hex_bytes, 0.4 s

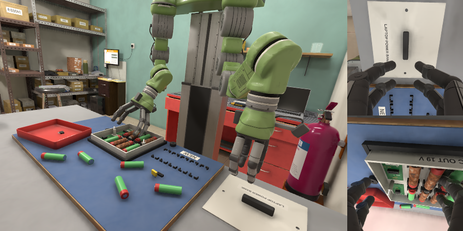R -162 256 659, -46 80 -39, 79 16 -59, 114, tips 19 -66 147, 18 64 147, -18 65 147, -18 -66 147. L 191 225 366, 0 100 0, -61 0 -79, 31, tips 19 24 147, 18 -24 147, -18 -24 146, -18 24 146. Base. Camera 314, 2 28 96, 100 -9 0

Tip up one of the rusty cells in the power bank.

84274585680080080016C8008008008008008008008008008008008008017FE7FF800800800C0C800800800800800800800800800800800800800800800
